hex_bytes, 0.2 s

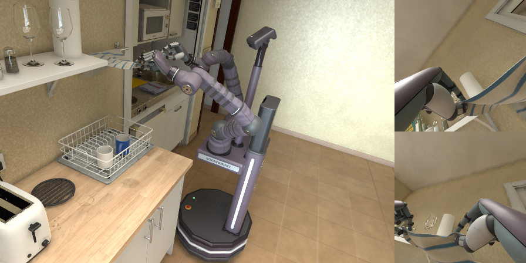R -122 329 1338, -83 16 -54, -26 -96 11, 0, tips 10 35 139, 15 46 142, 7 37 66, -9 36 58, -23 35 52. L -205 335 1145, -93 29 20, 28 96 -8, 0, tips 13 -34 140, 15 -45 142, 7 -37 66, -10 -37 57, -23 -35 52. Camera 933, 7 48 87, 99 -15 0

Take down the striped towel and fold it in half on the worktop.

9DC80F75B89B7698C1FFF80080080080080080080080080080080080080080080070D7CD62A7047F5858FFF800800800800800800800800800800800800800800800
